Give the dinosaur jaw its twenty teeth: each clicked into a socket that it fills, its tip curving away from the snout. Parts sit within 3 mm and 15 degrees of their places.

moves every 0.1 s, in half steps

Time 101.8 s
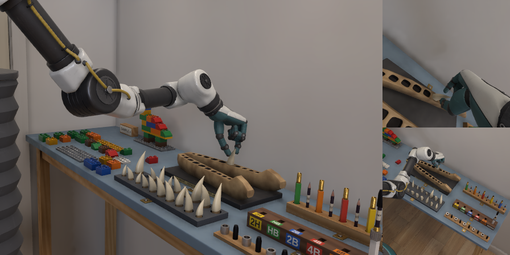C511 R531574541519598489581491558006t514533623i516563625m507545563r490543556l478542551e447529475

R497432464501466503500i500501501m500499507r500499504l500498505
R495436443501448503500i499501500m500499505r500498507l500499504
R493448428501432503500m500499507l501499506
R491470424501426503500m500500505r499500503
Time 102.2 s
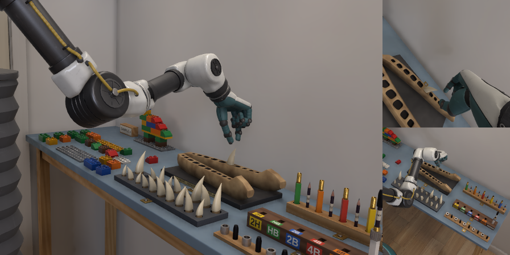C511 R531563531520598496558492581009t515530624i515564625m507543569r490541563l478540556e454530455

R489484430499424504500m499500505r500500502l500499504
R489498434499424504500r500500502l500500502
R488504436499424504500
R487512438501422506500m500500501r500499501
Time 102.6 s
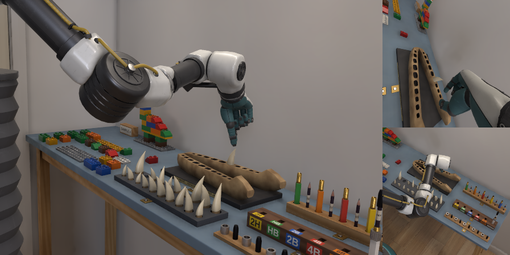C511 R529562518518598505510493599009t515530624i515564625m506543574r490541565l479539559e467519433

R487516438498420506500r500499501
R485520437498420506500
R483522440498420503500
R480522441498420503500
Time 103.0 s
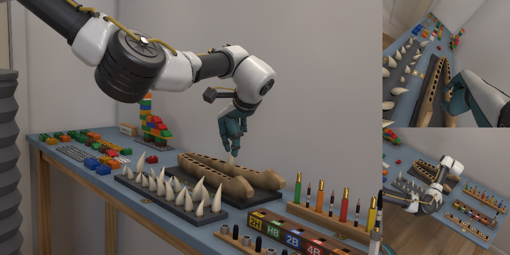C511 R526566506511599511457495590009t515530624i515564625m506543574r490540566l479539559e473511430

R478524439498420503500
R476528433497422505500
R469532424495422504500
R468534418496430502500
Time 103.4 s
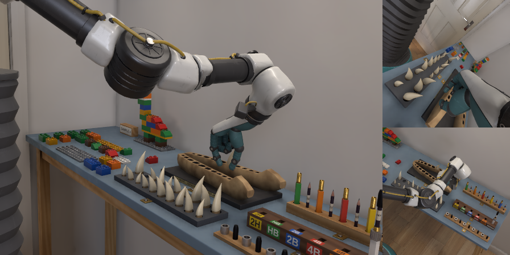C511 R522572493503599513417495555009t515530624i515564625m506543574r490540566l479539559e474510440

R471534422496450502500
R478532437496470502500
R484526460497486501500
R490516483
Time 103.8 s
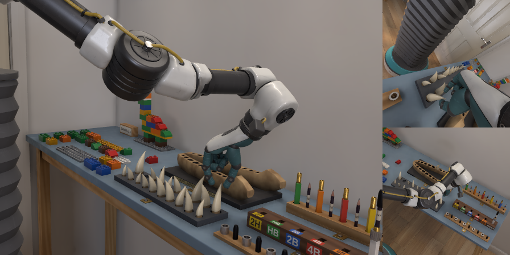C511 R518578481499599512406495533009t515530624i515564625m506543574r490540566l479539559e473512439

hold
hold
hold
hold
R497496498
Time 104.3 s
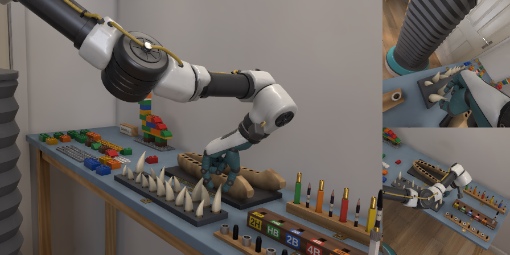C511 R518580481499599512406495532009t515530624i515564625m506543574r490540566l479539559e473512439

hold
hold
hold
R497506501
R497518498
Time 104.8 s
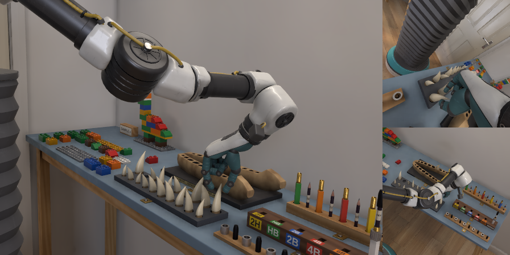C511 R518581480499599512406495532009t515530624i515564625m506543574r490540566l479539559e473512440

R496526499499498502500
R496526499t500504500i501496500
R494518501
R496510499t500504500
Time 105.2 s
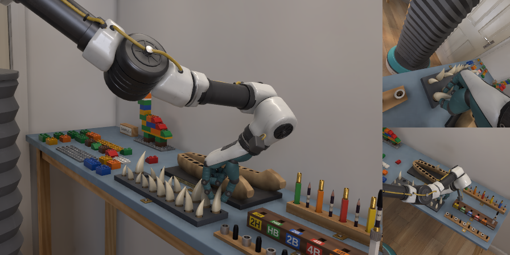C511 R518586480498599511405494532005t515533624i516561625m506543574r490540566l479539559e473513447

Rt500503500i500496500
Rt499503500i499501500
R494496498t500502499i500498499
Rt501506498i501493498m500500498r500500498l500500498
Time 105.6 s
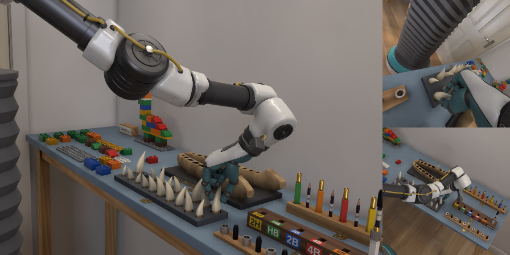C511 R518587480498599511405494532003t515534624i516561625m506543575r490540566l479539559e473513448

Rt501509497i502489497m500500497r500500497
R496486499m500500497r500500497l501500497
R496468499t501510497i501490497m500500497r500500497
R497444508501506498500m500500497r500500497l501501498
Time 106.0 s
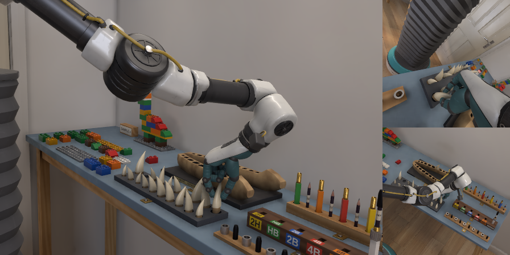C511 R518583481498599511405494532002t515534624i516559625m506544571r490540562l479539556e473513445

R498426525501516498500t501511497m500500497r500500497l500500498
R500426550500536500500m500500497r500500497l500500498
R503436577500560500500
R506454591500578500500m500500497r500501497l500501498
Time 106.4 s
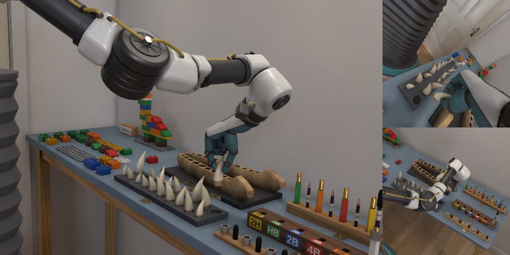C511 R519570492502599511419496558002t515535624i516559625m506544568r490540559l479540554e474510435

R507470589502586501500
R507482582502588501500m500500497l500501498
R508490578503588499500
R506494574501586498500m500501498r499501499l500501499
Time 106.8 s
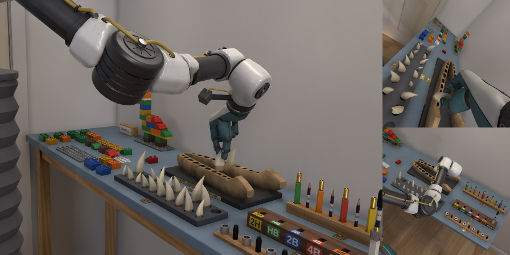C511 R521568508507599508466495594002t515535624i516559625m506544564r490541557l478541552e472512428

R507498572501586498500
R508500573502584497500
R509502576502584497500m500500499r500502499
R511504580501582498500
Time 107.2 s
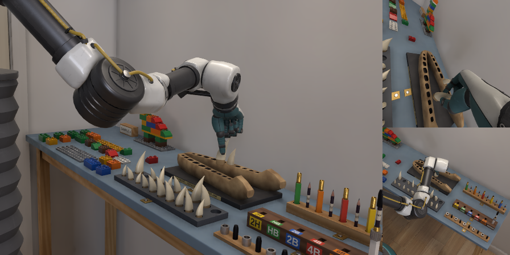C511 R523568522510599503522495597002t515535624i516559625m506545563r490543556l478542551e463523435

R512506586499582497500
R512508590499574497500
R510510596499562497500
R507510587498544496500
